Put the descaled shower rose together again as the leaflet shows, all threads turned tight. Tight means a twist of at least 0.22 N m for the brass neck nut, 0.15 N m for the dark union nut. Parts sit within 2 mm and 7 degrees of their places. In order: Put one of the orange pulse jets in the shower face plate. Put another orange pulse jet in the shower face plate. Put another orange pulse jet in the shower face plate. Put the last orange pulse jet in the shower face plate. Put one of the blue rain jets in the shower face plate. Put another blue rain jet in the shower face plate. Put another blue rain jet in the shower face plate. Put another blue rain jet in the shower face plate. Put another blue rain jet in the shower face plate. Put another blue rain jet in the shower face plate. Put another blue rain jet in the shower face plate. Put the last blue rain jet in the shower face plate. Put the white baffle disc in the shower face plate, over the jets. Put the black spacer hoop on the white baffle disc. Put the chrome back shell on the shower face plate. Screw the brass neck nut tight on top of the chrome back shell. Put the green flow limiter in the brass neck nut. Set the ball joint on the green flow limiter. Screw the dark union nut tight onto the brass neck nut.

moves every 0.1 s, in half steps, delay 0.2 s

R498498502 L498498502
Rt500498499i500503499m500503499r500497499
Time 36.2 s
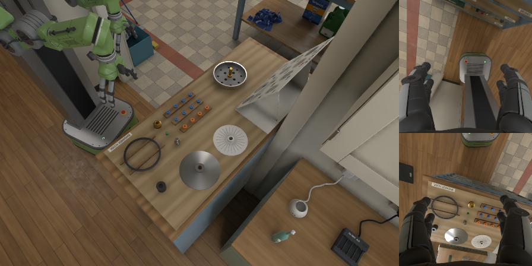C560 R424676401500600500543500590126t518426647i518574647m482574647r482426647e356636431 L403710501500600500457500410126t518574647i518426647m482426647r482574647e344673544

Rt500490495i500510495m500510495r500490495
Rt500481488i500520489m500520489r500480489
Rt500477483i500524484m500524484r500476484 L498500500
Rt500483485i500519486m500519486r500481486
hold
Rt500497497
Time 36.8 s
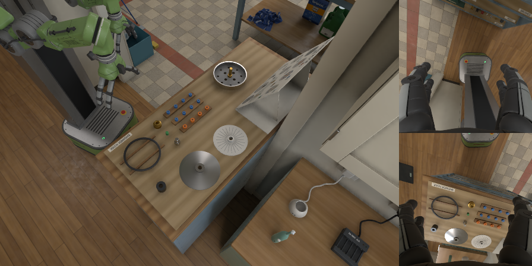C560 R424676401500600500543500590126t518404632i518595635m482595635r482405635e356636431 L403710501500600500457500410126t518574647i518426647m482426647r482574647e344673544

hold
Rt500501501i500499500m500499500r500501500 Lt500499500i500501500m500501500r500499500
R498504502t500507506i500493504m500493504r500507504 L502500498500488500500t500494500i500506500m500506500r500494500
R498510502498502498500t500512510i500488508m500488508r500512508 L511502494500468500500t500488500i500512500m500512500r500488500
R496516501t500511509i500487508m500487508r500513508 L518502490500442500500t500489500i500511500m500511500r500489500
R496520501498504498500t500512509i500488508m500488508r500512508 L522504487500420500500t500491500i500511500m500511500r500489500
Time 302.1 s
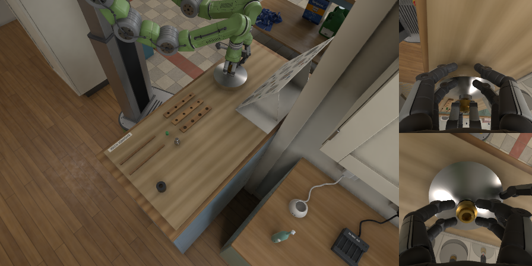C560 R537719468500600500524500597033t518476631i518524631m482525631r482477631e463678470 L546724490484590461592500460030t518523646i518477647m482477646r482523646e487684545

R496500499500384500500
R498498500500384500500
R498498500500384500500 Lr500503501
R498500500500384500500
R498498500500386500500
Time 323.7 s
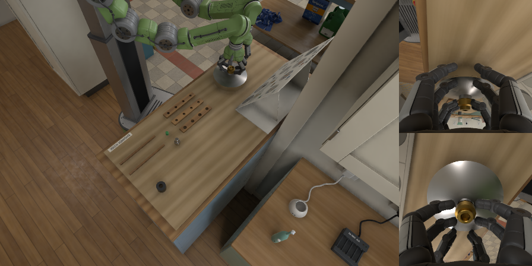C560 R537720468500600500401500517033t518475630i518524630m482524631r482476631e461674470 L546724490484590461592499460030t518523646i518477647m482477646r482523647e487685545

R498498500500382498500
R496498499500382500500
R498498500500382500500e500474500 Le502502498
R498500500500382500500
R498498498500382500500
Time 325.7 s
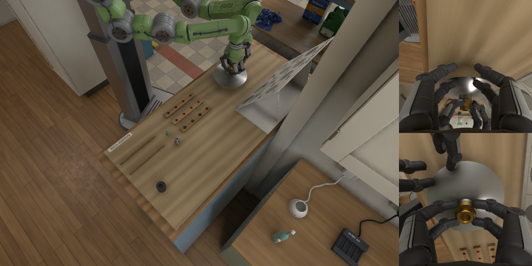C560 R537720468500600500554500416023t518479630i518518631m482518631r482482631e460663470 L546724490484590461592499460030t518523646i518477647m482477646r482523647e487685545

R498500502500612500500t500512494i500483490m500483489r500519489
R498498502500620500500t500512493i500481488m500481488r500521487
R500498500500622500500
R500498500500622500500
R500498500500622500500
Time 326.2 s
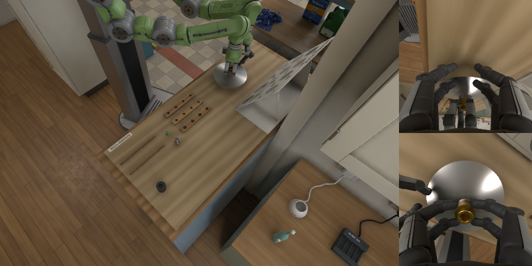C560 R537720468500600500465500406021t518481630i518517630m482517630r482482631e460667470 L546724490484590461592499461030t518523646i518477647m482477646r482523647e487685545

R500498500500622498500
R500498500500622498500
R500498500500622500500
R500498500500622500500
R500498498500622500500
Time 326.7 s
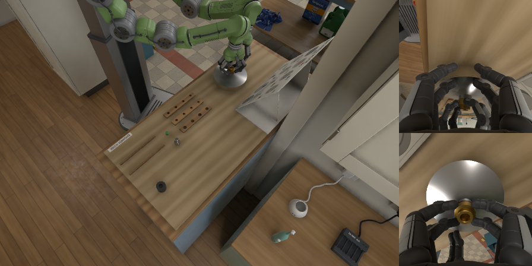C560 R537720468500600500401500490021t518481630i518517630m482517630r482483631e460672470 L546724490484590461592499461030t518523646i518477647m482477646r482523647e487685545

R498498498500622500500 Lr500499500
R498498498500622500500
R498498498500622498500
R498498498500622498500
R498498498500622500500
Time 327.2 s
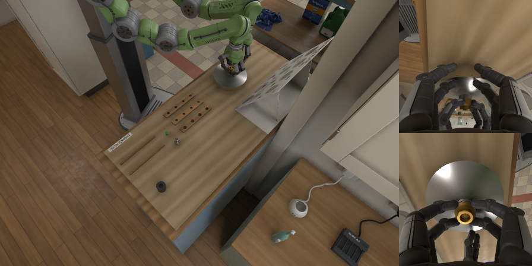C560 R537720468500600500447500585021t518481630i518517630m482517630r482483631e462676470 L546724490484590461592499460030t518523646i518477647m482477646r482523647e487685545

R498498498500622500500
R498498500500622500500
R498498500500622500500
R498498500500622500500
R496498499500622500500
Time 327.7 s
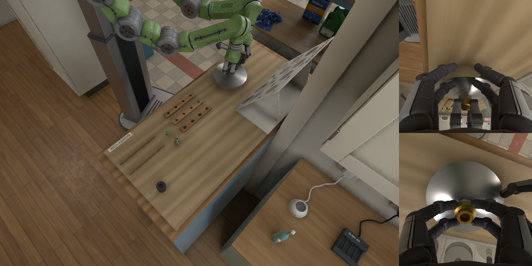C560 R537720468500600500552500585021t518481630i518517630m482517630r482482631e462679470 L546724490484590461592499460030t518523646i518477647m482477646r482523647e487685545

R496498499500618500500
R498498500500610500500 Lr500500499
R498498500500594500500
R498498500500558500500
Lm500500501r500500501
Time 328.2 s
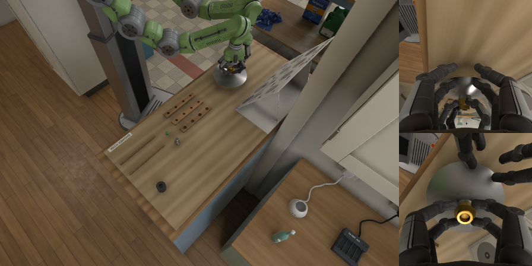C560 R537720468500600500600500498021t518480630i518517630m482516630r482483631e463681470 L546724490484590461592500460030t518523646i518477647m482477646r482523646e487685545

Rt500511494i500482490m500484491r500518490
Rt500513493i500481488m500482489r500520488
R498498500498508500500 Lr500499501
R498498500498534500500
R498498498500558500500 Lm500498501
R500498498500546500500
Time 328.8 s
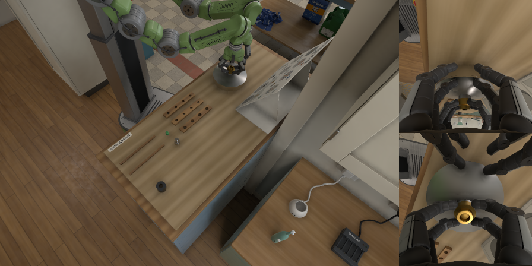C560 R537720468500600500598500481021t518480630i518517630m482516630r482483631e463682470 L546724490483591461592500460030t518523646i518477647m482478646r482523647e487685545

R501498496500522498500 Lr500499500
Lm500497501
Lm500497501
Rt501510494i500485491m500486492r500516491
Rt500503499i500494498m500495498r500506498 Lm500496501
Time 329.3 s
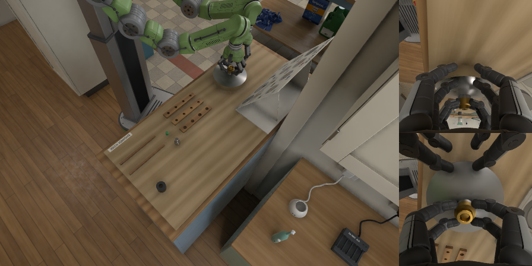C560 R537720469500600500590500457022t518480630i518517631m482516630r482483631e463682470 L546724490483590461592500460030t518523646i518477647m482478646r482524647e487685545

Rt500499500i500501500m500501500r500500501 Lr500498499
R498496498t500498500i500502500m500502500r500499500 Lm500496501
R498494498t500497500i500503500m500503500r500498500 Lm500496501
R498486498t500497500i500504500m500503500r500497499
R496474497t500496500i500505500m500506500r500495499 Lm500496501r500501500
R491466493m500506500r500495499 Lm500496501
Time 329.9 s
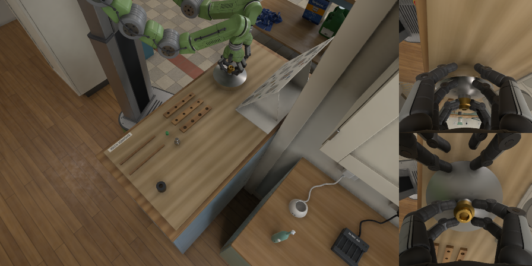C560 R537720468500600500589500455026t518477630i518519631m482518630r482480631e463682470 L546724490483590461592500460030t518523646i518477647m482478646r482522646e487685544

R483464479500496502500t500500501i500503500r500497500
R466478455500486502500t500501500 Lm500495502
R447496432500478500500 Lr500501501
R430510411500468500500t500501500
R423514400500460500500
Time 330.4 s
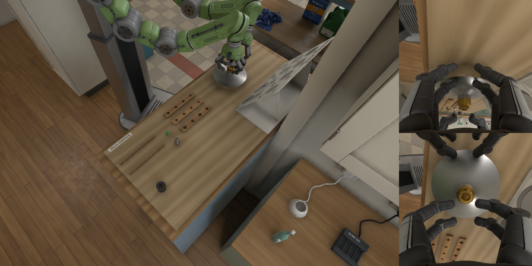C560 R532713461500600500592500461033t518475631i518524631m482524630r482476630e462678468 L546724490483590461592500460030t518523646i518477647m482477646r482522646e487685544

R418516395500456502500
R416516395498452502500
R414516399498450502500
R411516402498448500500 Lr500501500
R409516404500448500500
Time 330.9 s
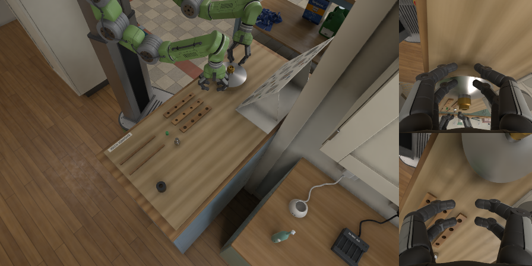C560 R512717435500600500600500498032t518476631i518524631m482524630r482476630e445681460 L546724490483590461592500460030t518523646i518477647m482477647r482523647e487685545

R405516405500448502500
R402516409498448502500
R401518413498450502500
R399518415498454502500
R399516415498458502500
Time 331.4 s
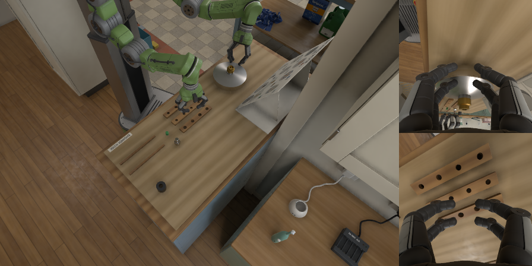C560 R487721411501600500590499544032t518476631i518524631m482524630r482476630e430682456 L546724490483590461592500460030t518523646i518477647m482477647r482523647e488685544

R406514422498464502500
R417516431500470502500
R442522451498480502500
R466528471498490502500
R486520488
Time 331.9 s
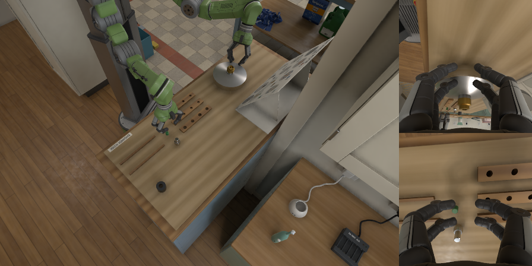C560 R463725391501600501571499571032t518476631i518524631m482524630r482476630e421682452 L546724490483590461592500460030t518523646i518477647m482477647r482523647e488685544

hold
hold
hold
R498500502500498500500
R498502502t500503500i500497500m500497500r500503500
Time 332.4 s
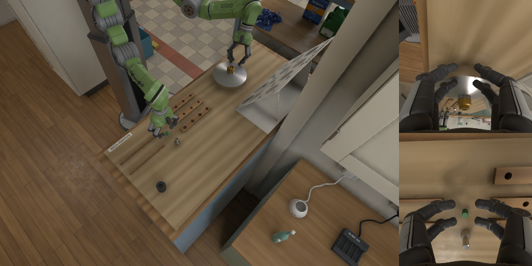C560 R460729388500600500569500573032t518476631i518524631m482524630r482476630e420683452 L546724490483591461592500460030t518523646i518477647m482477647r482523646e488685544

R496514501t500505500i500495500m500495500r500505500
R496526501i500495500r500505500
R496522501t500503500i500495500m500495500r500505500
Rt500502500i500495500m500495500r500505500
Rt500502500i500495500m500495500r500505500
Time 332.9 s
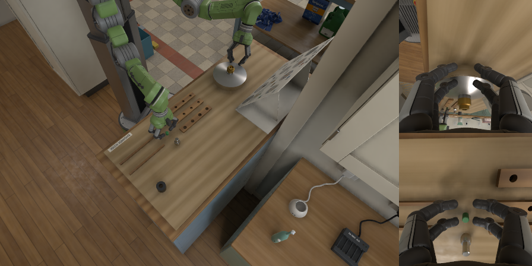C560 R460733388500600500568500573023t518481631i518519631m482520630r482480630e420685452 L546724490483591461592500460030t518523646i518477647m482477647r482523646e488685544

Rt500503500i500495500m500495500r500505500
Rt500504500i500495500m500495500r500505500
Rt500504500i500495500m500495500r500505500 Lr500500501
Rt500504500i500495500m500501500r500499500
Rt500504500i500495500r500499500
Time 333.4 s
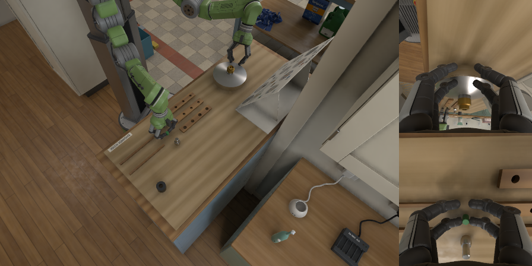C560 R460733388500600500568500573011t518485631i518512631m482514631r482486631e420685452 L546724490483591461592500460030t518523646i518477647m482477647r482523647e488685544

Rt500504499i500495499m500501499
Rt500504500i500495500 Lr500501500
Rt500504500i500497500
Rt500504500r500500499 Lm500497501
Rt500504499
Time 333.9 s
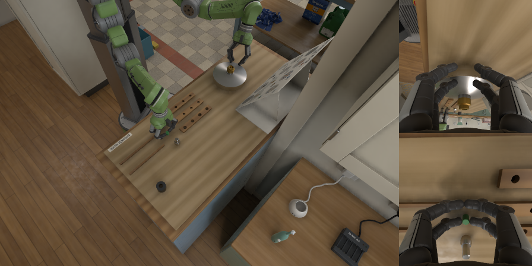C560 R460733388500600500568500573000t518491631i518505631m482515631r482486631e420685452 L546724490483591461592500460030t518523646i518477647m482477647r482523647e488685544

R500496500t500501498i500496498m500497499r500504498
R500488500i500495497
R500478502t500501498m500496498r500505498
R505464511m500497499r500504499
R515458522500496500500
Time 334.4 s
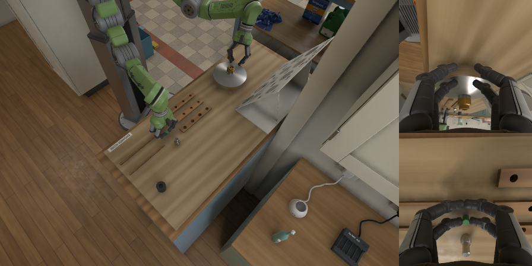C560 R460732388500600500568500573000t518492631i518504631m482514630r482487630e420685452 L546724490483591461592500460030t518523646i518477647m482477647r482523647e488685544

R538464544500492500500r500503499
R559474567500488500500
R573480583500484500500
R580480592500482500500
R583480595502480500500
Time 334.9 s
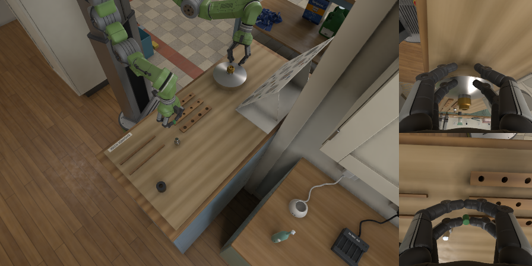C560 R469723399500600499563501578000t518492630i518504631m482514631r482487630e421682455 L546724490483591461592500460030t518523646i518477647m482477647r482523647e488685544

R585480597502478498500t500501499i500497498e524480516 Le498504500
R585480597502476498500e530478514
R583480595502476498500e539484512
R583480595502476498500e545480511 Lm500497502e498502500
R585480595502476498500e549474511 Le500504500
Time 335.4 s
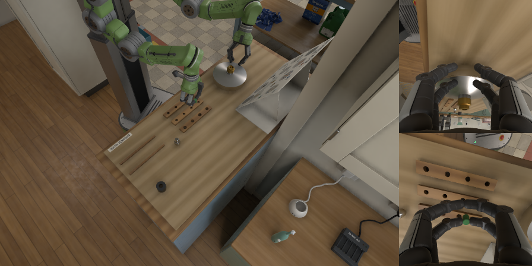C560 R492718424499600499546501589000t518491630i518504630m482514631r482487630e426678460 L546724490483591461592500460030t518523646i518477647m482477647r482523647e488685544

R585480595500476498500
R585480595500476498500
R585480595502478498500 Lm500497501
R584478591502480498500
R577480584500484498500
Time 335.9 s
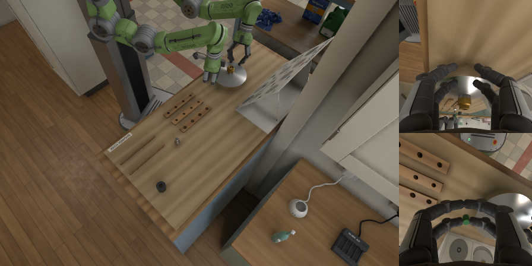C560 R514713449499600499526501596000t518491630i518504630m482514631r482487630e440673464 L546724490483590461592500460030t518523646i518477647m482477647r482523647e488685544

R566484572500486498500
R545496551 Lr500499500
R528506530502496498500
R512506512
Ri500498499
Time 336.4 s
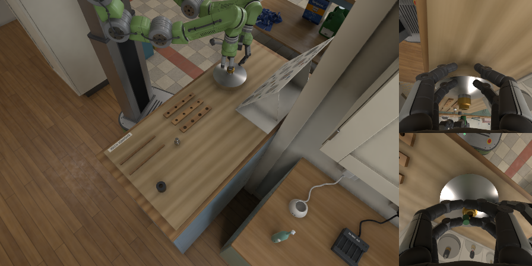C560 R531710468499600499515501599000t518491630i518504630m482514631r482487630e456668470 L546724490483590461592500460030t518523646i518477647m482477647r482523647e488685544

R498498498t500501499
hold
Lm500498500
Lr500500499
hold
R498500498
Lm500498501
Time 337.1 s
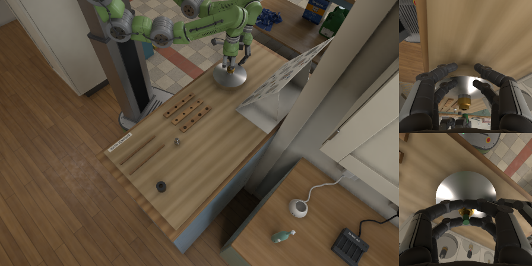C560 R532711469500600500514500599000t518491630i518504630m482514631r482487630e458668470 L546724490483590461592500460030t518523646i518477647m482477646r482523646e488685544

hold
Lr500500501
hold
R496502501 Lm500498502
R493508505
R493510505 Lr500501500
R496510501 Lr500501500
R498510500 Lm500498501
R498508500
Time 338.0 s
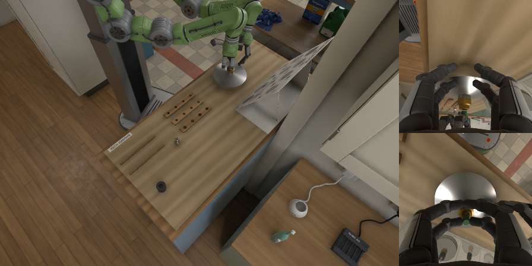C560 R532713469500600500514500599000t518491630i518504630m482514631r482487630e457669471 L546724490483590461592500460030t518523646i518477647m482477647r482523647e487685544

R498506500
hold
hold
hold
Rt500500499i500500499r500502499
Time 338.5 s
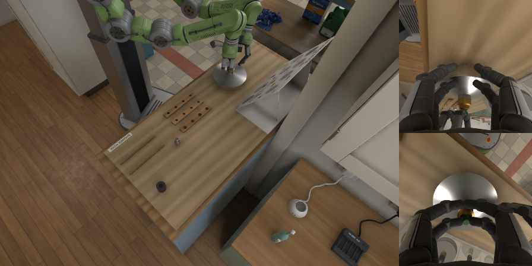C560 R532715469500600500514500599000t518491630i518504630m482514631r482487630e457670471 L546724490483590461592500460030t518523646i518477647m482477647r482523647e488685544

R498500500t500495500i500507500m500501499r500498499
Rt500489502i500515500m500505500r500493500
Rt500488501i500516500m500507500r500492500
Rt500492500
Rt500497499i500506500
hold
R498498500t500501500i500500501
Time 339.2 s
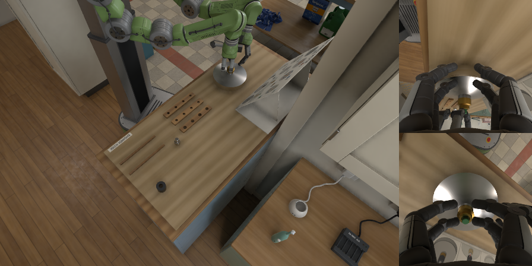C560 R532715469500600500514500599025t518479631i518520630m482520630r482480630e457670471 L546724490483590461592500460030t518523646i518477647m482477647r482523647e488685544

R498486500
R496470497
R491462491
R485462478 Lm500498500
R468480453500504500500
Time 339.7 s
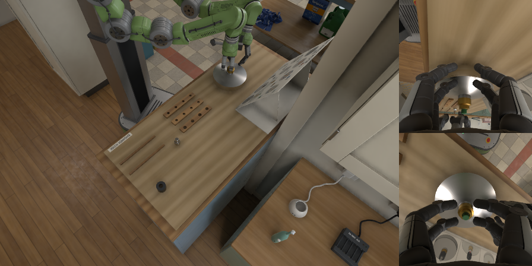C560 R531711469500600500514500599026t518479631i518521631m482521630r482479630e457669471 L546724490483590461592500460030t518523646i518477647m482477647r482523647e488685544

R452498428500508500500
R437510406500510500500 Lm500498501
R430514395500512500500
R429516391500516502500
R427518388500518502500
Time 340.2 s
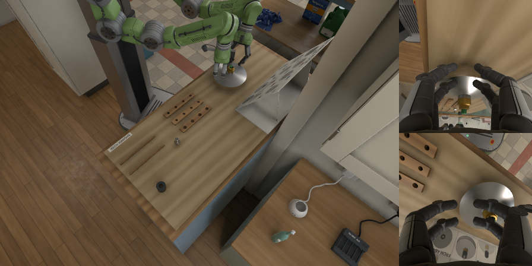C560 R520709452501600500520500598026t518479631i518521631m482521630r482479630e449669465 L546724490483590461592500460030t518523646i518477647m482476646r482523646e487685544

R427518388498518502500
R429516389498516502500
R429516389498516502500
R427516390500518500500
R427518390500518500500
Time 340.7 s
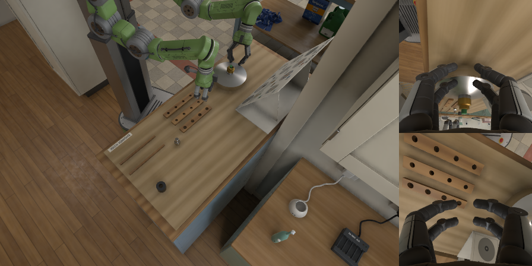C560 R502713423500600500534500594026t518479631i518521631m482521630r482479630e437673457 L546724490483590461592500460030t518523646i518477647m482477646r482523646e488685544

R429516389498518502500 Lr500500501
R429516389498516502500
R431516391498514502500
R434514400498512502500 Lm500499501
R442514411498510500500
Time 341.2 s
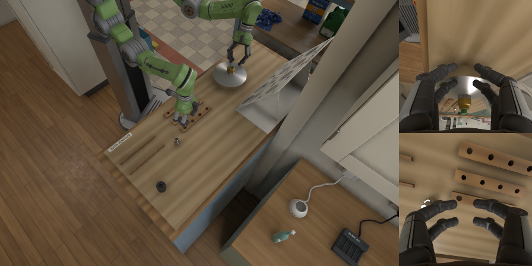C560 R483718394500600501549499587026t518479631i518521631m482521630r482479630e431674448 L546724490483590461592500460030t518523646i518477647m482476647r482523647e488685544

R460522438498506500500
R477526466498504500500 Lr500501500
R490520486
hold
hold
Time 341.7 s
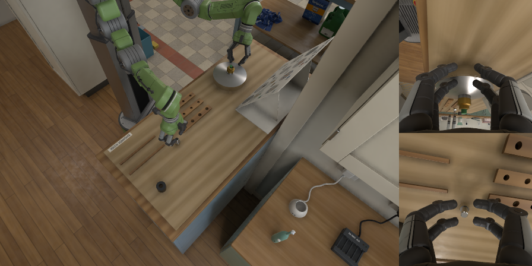C560 R472723376500600501555499584026t518479631i518521631m482521630r482479630e429676439 L546724490483591461592500460030t518523646i518477647m482477647r482523647e487685545

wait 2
Lm500499501
R499498504
hold
R501498504
hold
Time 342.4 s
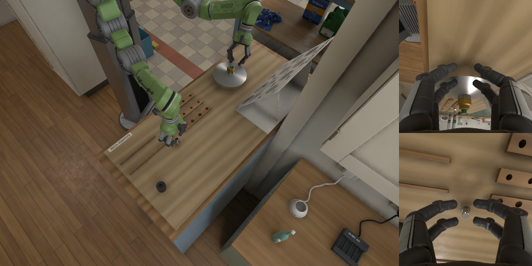C560 R472724376500600500555500584026t518479631i518521631m482521630r482479630e429676439 L546724490483591461592500460030t518523646i518477647m482477647r482523647e488685544

hold
hold
R494516501t500505500i500495500m500495500r500505500
R492530501
R494524501i500494499m500495500r500505500 Lm500500501
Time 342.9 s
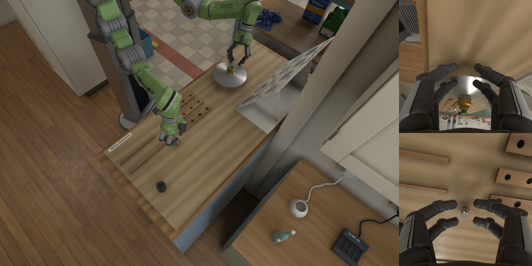C560 R472724376500600500555500584025t518479631i518521631m482521630r482479630e429676439 L546724490483590461592500460030t518523646i518477647m482477647r482523647e488685544

Rt500503500i500494499m500495500r500505500
Ri500495500m500495500r500505500
Rt500503500i500495500m500495500r500505500
Rt500503500i500495500m500500499r500499500 Lm500499500
Rt500504500i500495500m500501499
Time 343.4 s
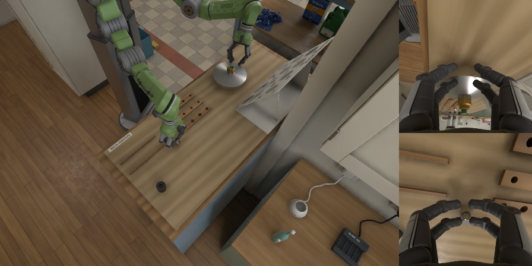C560 R471728376500600500555500584011t518486631i518512631m482514631r482486631e429678440 L546724490483590461592500460030t518523646i518477647m482477647r482523647e488685544

Rt500504500i500495500r500499499
Rt500504500i500495500
Rt500504500
Rt500504500
Rt500504500
